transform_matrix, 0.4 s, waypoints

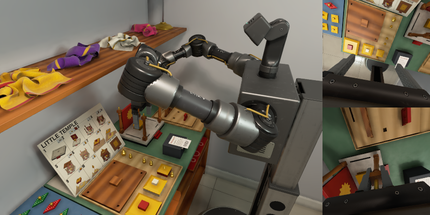R 605 -288 184, 1 0 -100, -100 7 -1, 23. L 506 149 355, 0 0 -100, 0 -100 0, 110. Base. Camera 135 860 884, 32 -80 -51, -93 -37 0
right matrix: -0.067 -0.998 0.005 0.605 -0.998 0.067 -0.001 -0.288 0.001 -0.005 -1.000 0.184; gripper: 0.023
left matrix: 1.000 0.000 0.000 0.506 0.000 -1.000 0.000 0.149 0.000 0.000 -1.000 0.355; gripper: 0.110
base: 0.000 0.000 0.000

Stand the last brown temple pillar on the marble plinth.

right matrix: -0.060 -0.998 0.003 0.605 -0.998 0.060 0.009 -0.288 -0.010 -0.003 -1.000 0.171; gripper: 0.000
base: 0.000 0.000 -0.001
